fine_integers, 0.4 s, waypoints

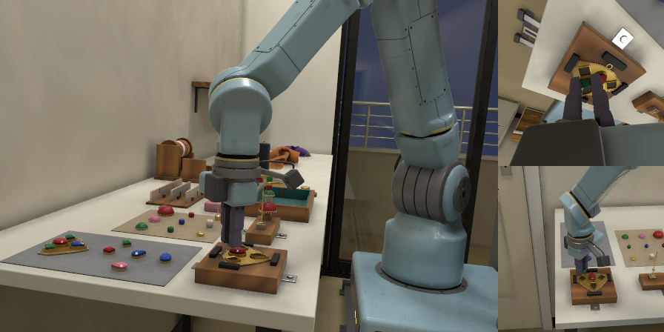R 378 260 64, 0 -1 -100, 71 -71 1, 12. Camera 249 827 253, 19 -97 -14, -98 -20 5
37840,25978,6438,28945,11972,-77,1194

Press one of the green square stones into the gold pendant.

37778,26044,4669,28955,11945,-93,0
